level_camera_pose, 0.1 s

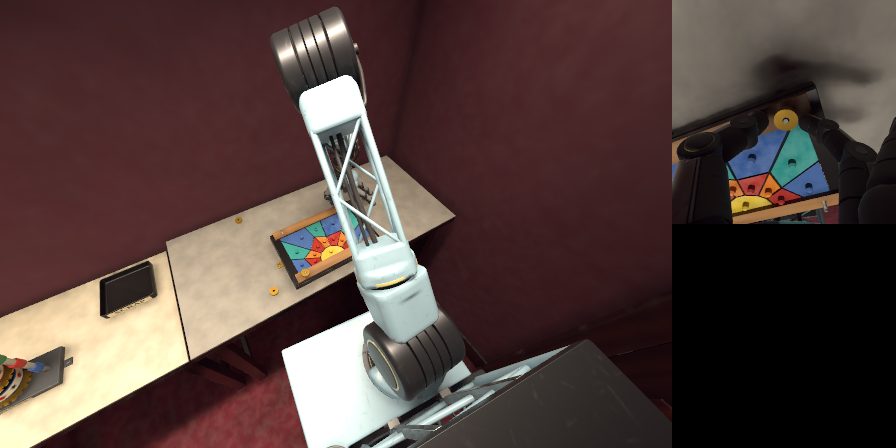R 27 787 735, 0 100 0, 99 0 10, 35, tips 0 -30 176, 30 124 157, 0 28 178, -30 125 157. Base. Head -24 52. Camera 1704, 0 79 62, 100 0 0
R507697434500600500599500510035t500500500i500500500m500500500r500500500 B500500500 E500500

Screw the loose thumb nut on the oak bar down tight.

R507697434500600500599500510026t500505500i500500501m500495500r500501500
